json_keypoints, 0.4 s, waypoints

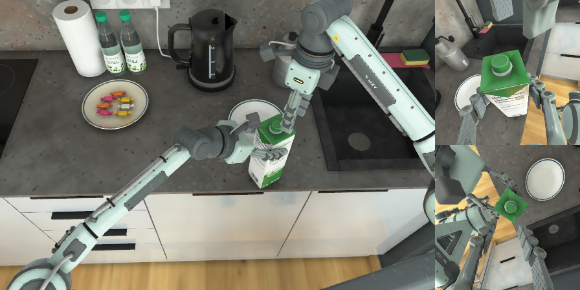R 524 59 295, -1 0 -100, 80 -60 -1, 46. L 540 92 183, 39 -73 -56, -88 -48 0, 66. Camera 79 239 847, 56 -3 -83, -3 -100 1
{"right": {"points": [524.4, 58.6, 414.6, 497.4, 78.5, 294.8, 549.8, 38.9, 294.4]}, "left": {"points": [492.5, 179.1, 250.0, 502.2, 71.2, 182.8, 577.5, 112.1, 182.7]}}

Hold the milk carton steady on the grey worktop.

{"right": {"points": [528.6, 65.5, 407.5, 501.9, 85.5, 287.6, 554.3, 45.9, 287.3]}, "left": {"points": [492.1, 179.5, 246.9, 503.2, 72.5, 179.7, 575.7, 111.8, 179.7]}}
